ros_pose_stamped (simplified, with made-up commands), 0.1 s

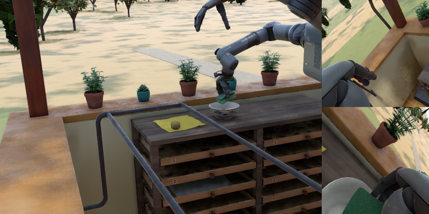R 448 -424 134, -18 -7 -98, 34 -94 0, 47, tips 17 12 123, 26 75 125, 6 75 125, -13 40 65. L 555 70 528, 0 0 -100, -100 0 0, 96, tips 17 13 122, 29 -106 123, 6 -107 125, -18 -107 121. Camera 702 1552 602, 5 -97 -26, -100 -4 -5
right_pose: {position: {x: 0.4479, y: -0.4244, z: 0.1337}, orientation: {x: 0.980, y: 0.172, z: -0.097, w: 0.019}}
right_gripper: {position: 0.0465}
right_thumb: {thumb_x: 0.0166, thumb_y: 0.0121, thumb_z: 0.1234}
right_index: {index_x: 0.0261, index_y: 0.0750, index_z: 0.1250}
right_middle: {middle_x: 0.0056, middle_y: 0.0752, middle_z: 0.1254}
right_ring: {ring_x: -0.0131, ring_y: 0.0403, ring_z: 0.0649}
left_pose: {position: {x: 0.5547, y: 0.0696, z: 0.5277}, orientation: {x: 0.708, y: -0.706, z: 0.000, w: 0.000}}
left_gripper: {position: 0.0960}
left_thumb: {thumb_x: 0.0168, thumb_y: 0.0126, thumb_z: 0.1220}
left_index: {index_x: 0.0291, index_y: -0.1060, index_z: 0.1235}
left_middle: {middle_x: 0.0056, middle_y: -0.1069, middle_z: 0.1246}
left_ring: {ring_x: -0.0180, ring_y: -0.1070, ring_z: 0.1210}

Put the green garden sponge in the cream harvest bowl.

right_pose: {position: {x: 0.4479, y: -0.4246, z: 0.1337}, orientation: {x: 0.980, y: 0.171, z: -0.098, w: 0.018}}
right_gripper: {position: 0.0314}
right_thumb: {thumb_x: 0.0167, thumb_y: 0.0168, thumb_z: 0.1231}
right_index: {index_x: 0.0260, index_y: 0.0725, index_z: 0.1245}
right_middle: {middle_x: 0.0056, middle_y: 0.0717, middle_z: 0.1243}
right_ring: {ring_x: -0.0133, ring_y: 0.0402, ring_z: 0.0644}
left_pose: {position: {x: 0.5552, y: 0.0695, z: 0.5275}, orientation: {x: 0.708, y: -0.707, z: 0.000, w: 0.000}}
